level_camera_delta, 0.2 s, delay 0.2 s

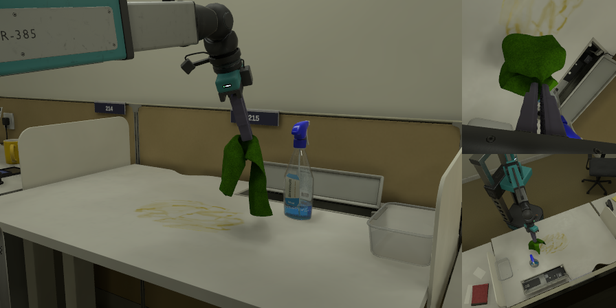R 37 141 1013, 26 91 33, 9 -36 93, 5. Camera 372, 0 18 98, 100 0 0

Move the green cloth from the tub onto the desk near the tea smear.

R448548571511521513495
